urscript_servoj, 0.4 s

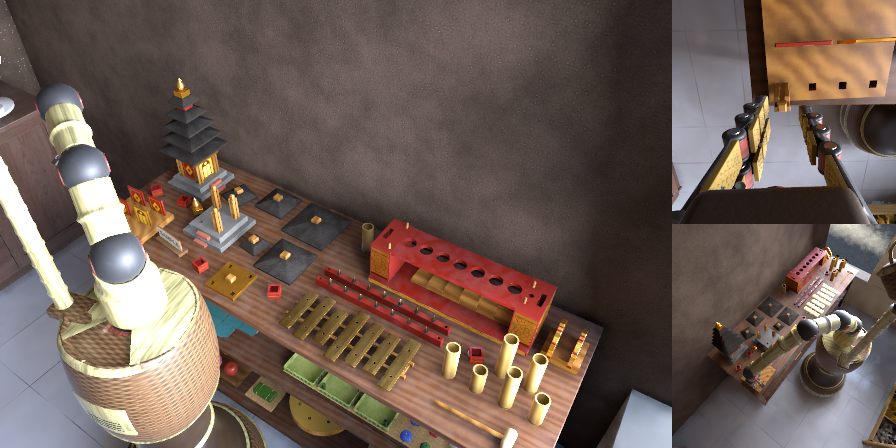R joints -51 41 22 67 0 50 62, 481 557 173, 0 0 -100, -19 -98 0, 33. Torso joints 244. Base. Camera -657 -854 1422, 68 29 -67, 37 -93 -2
servoj([-0.8897, 0.7119, 0.3856, 1.1680, -0.0020, 0.8698, 1.0791])
rq_move(191)
set_torso([0.244])
set_base([0.000, 0.000, 0.0000])

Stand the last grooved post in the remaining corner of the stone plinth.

servoj([-0.8954, 0.7178, 0.3832, 1.1617, -0.0025, 0.8722, 1.0811])
